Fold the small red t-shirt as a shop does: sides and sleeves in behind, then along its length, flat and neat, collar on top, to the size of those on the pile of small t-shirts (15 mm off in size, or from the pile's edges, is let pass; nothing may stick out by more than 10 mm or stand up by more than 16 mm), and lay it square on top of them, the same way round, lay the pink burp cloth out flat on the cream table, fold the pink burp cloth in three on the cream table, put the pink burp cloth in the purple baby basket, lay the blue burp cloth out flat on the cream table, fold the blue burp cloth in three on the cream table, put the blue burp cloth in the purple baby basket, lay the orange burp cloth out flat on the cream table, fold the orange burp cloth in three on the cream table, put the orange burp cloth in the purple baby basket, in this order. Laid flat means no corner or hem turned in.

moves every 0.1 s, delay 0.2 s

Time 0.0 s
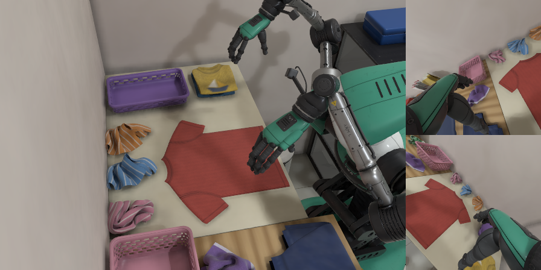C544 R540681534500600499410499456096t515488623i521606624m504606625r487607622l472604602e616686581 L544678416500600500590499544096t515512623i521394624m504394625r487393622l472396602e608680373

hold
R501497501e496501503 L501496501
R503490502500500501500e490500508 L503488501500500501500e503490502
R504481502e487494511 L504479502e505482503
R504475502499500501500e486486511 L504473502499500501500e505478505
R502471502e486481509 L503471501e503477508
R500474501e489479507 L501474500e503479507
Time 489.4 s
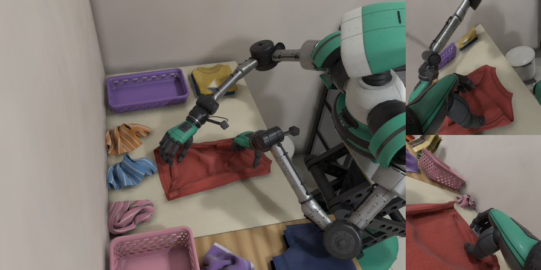C544 R479745471469588464443453433035t515522625i521572625m504572625r487572622l472575609e559704571 L540741474497600503541504409069t515495624i522411625m503411625r487411622l473410609e594728388

L500501500
hold
L501501500
hold
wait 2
L500501500
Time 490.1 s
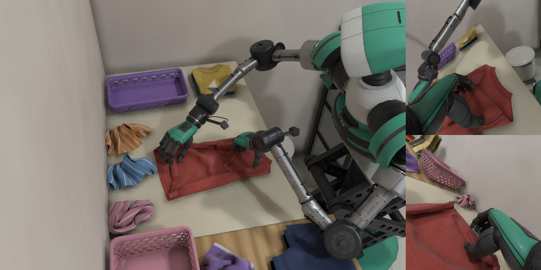C544 R479745471469588464443453433035t515522625i521572625m504572625r487572622l472575609e559704571 L540742474497600503541504409069t515495624i522411625m503411625r487411622l473410609e594728388

hold
L500501500
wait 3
L500501500
hold
Rt499499499
hold
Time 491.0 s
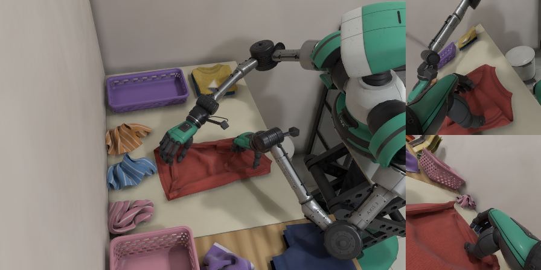C544 R479745471469588464443453433035t515522625i521572625m504572625r487572622l472575609e559704571 L540742474497600503541504409069t515495624i522411625m503411625r487411622l473410609e594728388

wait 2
L500501500
hold
Rt500500501
hold
L501500500
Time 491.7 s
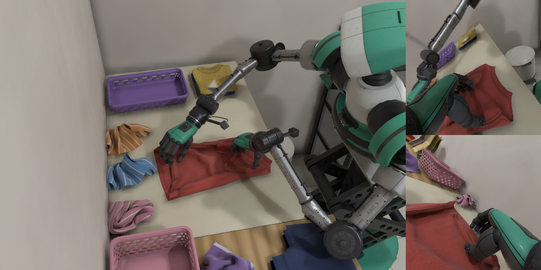C544 R479745471469588464443453433035t515521624i521572625m504572625r487572622l472575609e559704571 L540743474497600503541503409069t515495624i522411625m503411625r487411622l473410609e594728388

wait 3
Rt501500499 L500501499
hold
L500501500
hold
Rt500500501
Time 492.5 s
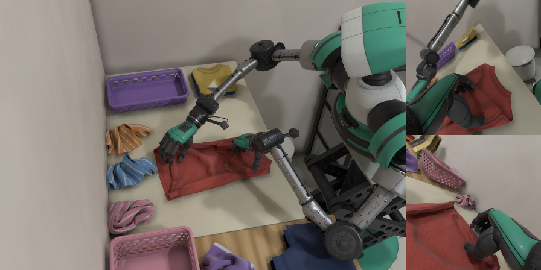C544 R479745471469588464443453433035t515522624i521572625m504572625r487572622l472575609e559704571 L540743474497600503541503409069t515495624i522411625m503411625r487411622l473410609e595728388

hold
hold
L500500500
L500501500
Rt499500500
Rt499500499
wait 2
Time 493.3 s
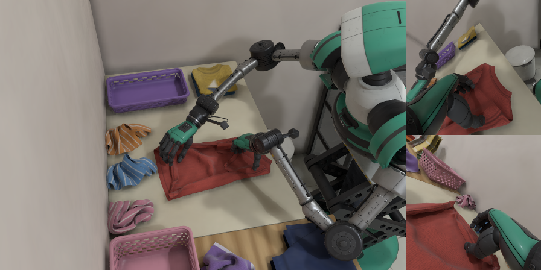C544 R479745471469588464443453433035t515522624i521572625m504572625r487572622l472575609e559704571 L540744474497600503541503409069t515495624i522411625m503411625r487411622l473410609e595729388

L500500500
L500501500
Rt500500501
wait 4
Le495489490
Le490477481
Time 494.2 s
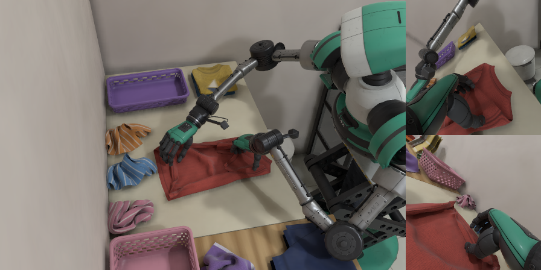C544 R479745471469588464443453433035t515522625i521572625m504572625r487572622l472575609e559704571 L540744474497600503541503409069t515495624i522411625m503411625r487411622l473410609e595729388

Rt501499499 Le488470479
Le488470481
L501500500e489469483
Le490469486
Rt500500501 Le492471489
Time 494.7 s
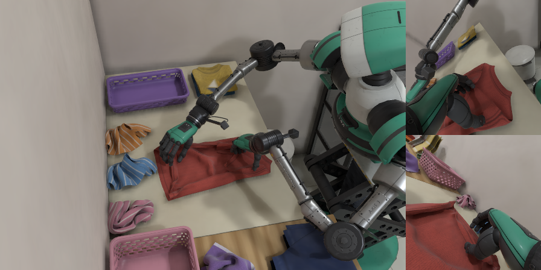C544 R479745471469588464443453433035t515522624i521572625m504572625r487572622l472575609e559704571 L540744474497600502541503409069t515495624i522411625m503411625r487411622l473410609e590717380

hold
L500500499
hold
hold
hold
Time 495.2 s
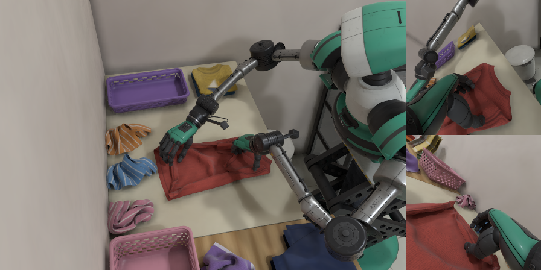C544 R479745471469588464443453433035t515522625i521572625m504572625r487572622l472575609e559704571 L540744474497600503541504409069t515495624i522411625m503411625r487411622l473410609e587707375

L501502501
L502506502500500499500
Rt499500499 L502508502
L502507502501501499500
L501504502
hold
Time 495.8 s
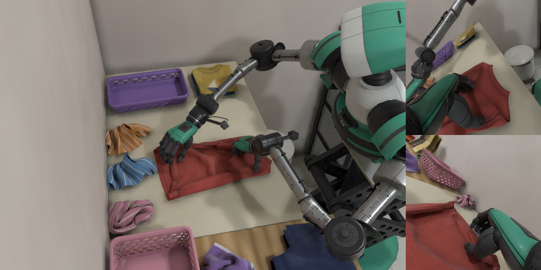C544 R479745471469588464443453433035t515522624i521572625m504572625r487572622l472575609e559704571 L541747475498600503541503409069t515495624i522411625m503411625r487411622l473410609e587708376

Rt500500501 L500500500
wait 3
L500501500
hold
hold
Rt501499499
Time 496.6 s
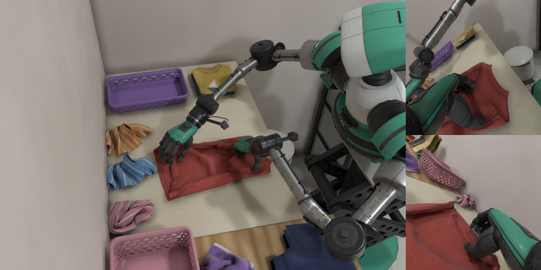C544 R479745471469588464443453433035t515522625i521572625m504572625r487572622l472575609e559704571 L541748475498600504540504408069t515495624i522411625m503411625r487411622l473410609e588709376

Lt500501500m501499500
hold
L501501500
Rt500500501
L500501500t501500501
L500501500
hold
Rt499500500 Lm500500501
hold
L500502500
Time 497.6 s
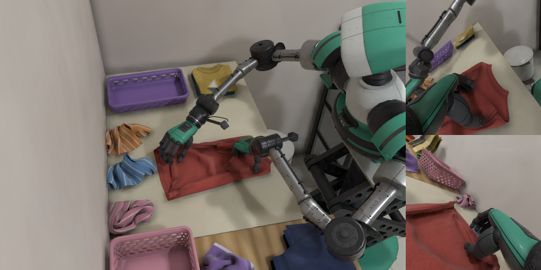C544 R479745471469588464443453433035t515522625i521572625m504572625r487572622l472575609e559704571 L541748475498600503540504408069t515495625i522411625m504411626r487411622l473410609e588709376

Lt501501499
Rt500500499 Lt500502500i499502501r500501500l500501500
L501503499t500497500i499505500m500502499r500507500l500506500
Lt500495500i500506500m500503499r500508500l500506500
Lt500497500i500504500m500502500
Rt500500501 L500502500m500502500r500504500l499502500
Li500501500m500502500l500502500
Ll500502500
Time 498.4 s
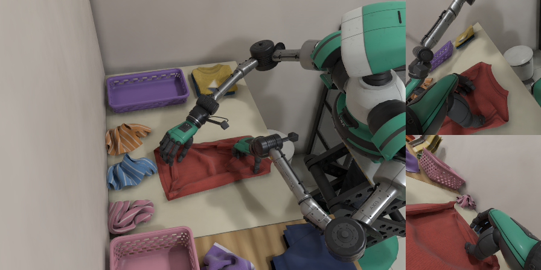C544 R479745471469588464443453433035t515522624i521572625m504572625r487572622l472575609e559704571 L541748475498600503540504408065t514494625i521417625m504413625r487418622l473417609e588709376

Lt501499500
L502502500500500500500r500501500
L503502500
L504502500
L506502500t501499500m500501500r500501500l500501500
L507502501500501500500
L507502501e501498497
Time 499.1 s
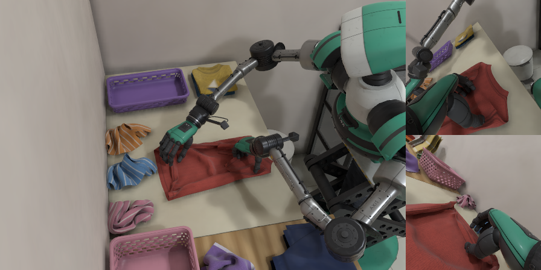C544 R479745471469588464443453433035t515522625i521572625m504572625r487572622l472575609e559704571 L542748475498600503540503408063t514494624i521418625m504414625r487421622l473419609e588709376

Rt500499499 L507502501m500501500r500501500
L507502500501501500500i500501500
L507502500m500501500l500501500
L507502500
L507502500500501499500t502499500m500501500r500501500
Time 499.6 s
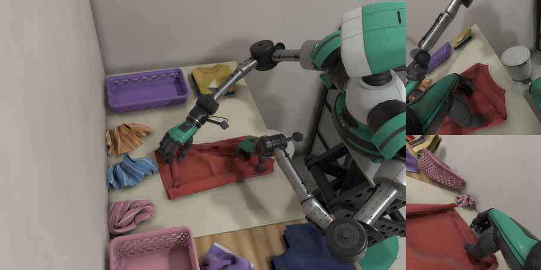C544 R479745471469588464443453433035t515522624i521572625m504572625r487572622l472575609e559704571 L545748475498600503539503408062t513493624i521418625m504415625r487422622l473420609e588708375

Rt500500501 L507502500
L506502501i500501500m500501500l500501500
L505502501m500502500r500501500
Rt500501500 L505502500t502499500
L505502500i500501500l500501500
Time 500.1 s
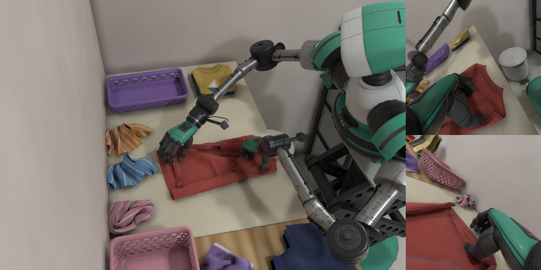C544 R479745471469588464443453433036t515521624i521572625m504572625r487572622l472575609e559704571 L548748476499600503538503407060t513492624i521419625m504416625r488423622l473421609e589709374

Lr500501500
L502502500501501500500t502499500i500502500m500501500r500502500l500502500
hold
Lm500502500
Lt502499500i500501500l500501500
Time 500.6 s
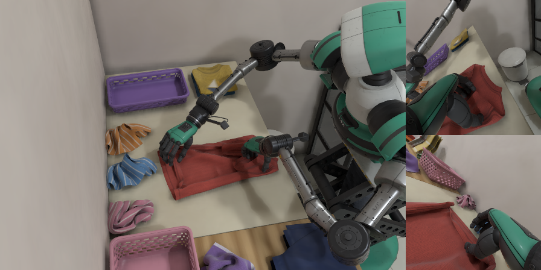C544 R479745471469588464443453433035t515522624i521572625m504572625r487572622l472575609e559704571 L549748476499600503537503407057t513491624i521420625m504418625r488424622l472422609e590709374

Lr500501500
R498499500 Lt502498501i500501500
R497499499 Lm500501500
R496500499
R496500499 L501502501
R495500499
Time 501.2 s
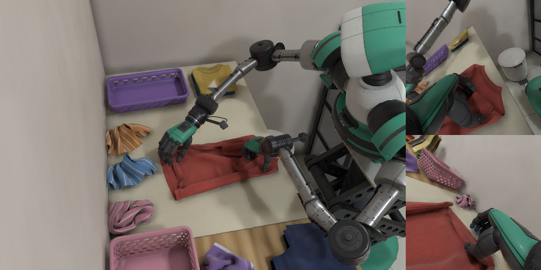C544 R478745471469588464443453433035t515522624i521572625m504572625r487572622l472575609e559704571 L550748475499600503537503407055t513490624i521422625m504419625r488426622l472424609e590709374

R495500499
R496500499
R496499500
R496499500
R496499499
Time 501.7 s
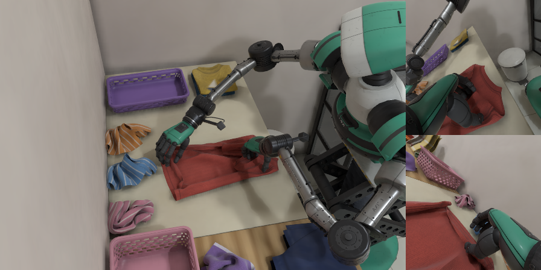C544 R476745470469588464443453433035t515522624i521572625m504572625r487572622l472575609e557703569 L550748476499600503537503407055t513490624i521422625m504420625r488426622l472424609e590709374

R496500498
R496500499
R495500500
R495499499
R496498499
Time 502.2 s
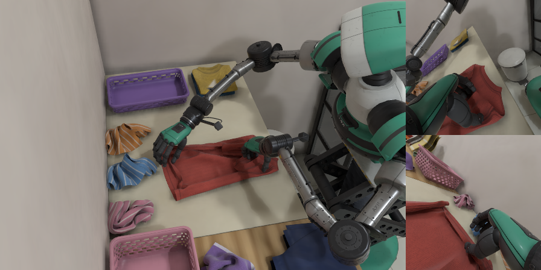C544 R473745470469588464443453433035t515522624i521572625m504572625r487572622l472575609e556703568 L550748476499600503537503407055t513490624i521422625m504420625r488426622l472424609e590709374

R496498499
R496499499
R496499499
hold
hold
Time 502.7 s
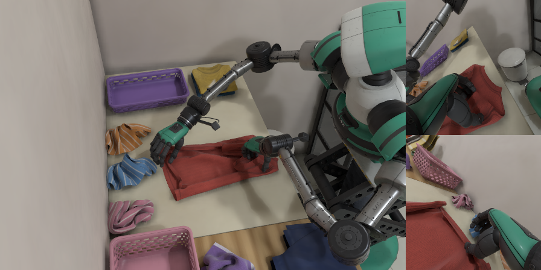C544 R471744469469588464443453433035t515522624i521572625m504572625r487572622l472575609e555702566 L550748476499600503537503407055t513490624i521422625m504420625r488426622l472424609e590709374

R500500500
hold
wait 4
R499500501 L502502500
R498501501 L503502500
R497501502 L504502500
